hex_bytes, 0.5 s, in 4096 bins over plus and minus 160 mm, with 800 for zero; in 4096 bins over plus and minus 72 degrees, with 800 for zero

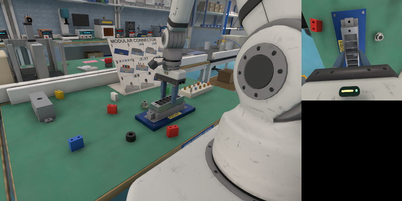R 80 270 608, 0 100 0, -67 0 74, 44. Base. Camera 346, 2 42 91, 100 -4 0

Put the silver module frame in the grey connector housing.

7FB7FE8E68027FD804B1A800800800
